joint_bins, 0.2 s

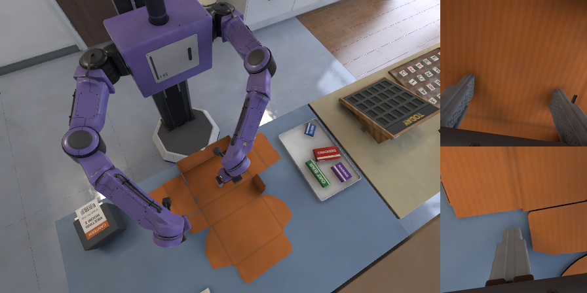R joints 93 33 75 56 -51 -96 52, 643 -289 28, 0 0 -100, 3 100 0, 0. L joints 100 -2 60 57 -40 -84 74, 575 -22 15, 0 0 -100, 3 100 0, 93. Torso joints 670. Base. Camera 703 -188 835, -30 23 -93, 53 85 4

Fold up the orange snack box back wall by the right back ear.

128 128 128 127 128 128 128 0 128 128 128 128 128 128 128 255 128 128 128 128
